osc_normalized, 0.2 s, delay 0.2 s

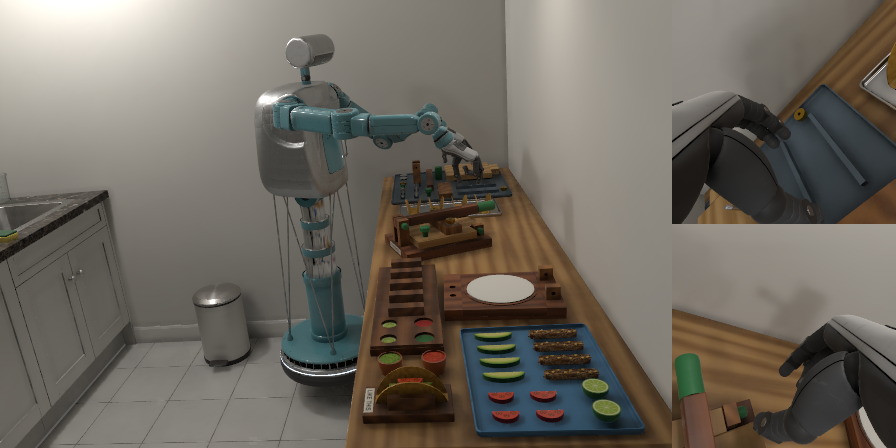R 703 -375 222, 4 16 -99, 97 -25 -1, 28, tips 14 17 124, 15 77 125, 6 43 74. L 579 206 154, -1 7 -100, -98 -19 0, 73, tips 15 -3 124, 24 -90 125, 6 -91 125. Base. Camera 950 -2261 734, -34 89 -31, 94 32 -11

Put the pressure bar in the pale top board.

[0.000, 0.000, 0.000, 0.000, 0.000, 0.000, 0.41, 0.000, 0.000, 0.000, 0.000, 0.000, 0.000, 0.000, 0.000, 0.000, -0.126, 0.018, -0.200, -0.027, -0.012, 0.009, -0.51, 0.000, 0.000, 0.000, 0.000, 0.000, 0.000, 0.000, 0.000, 0.000, 0.000, 0.000, 0.000]
